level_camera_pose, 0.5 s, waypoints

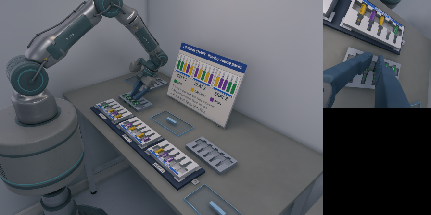R -155 657 1204, -55 82 -11, -59 -29 75, 14. Base. Camera 718, 0 52 86, 100 1 0
R461664551445582489441471575014 B500500500

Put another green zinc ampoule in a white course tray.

R464668552444583490441470575014
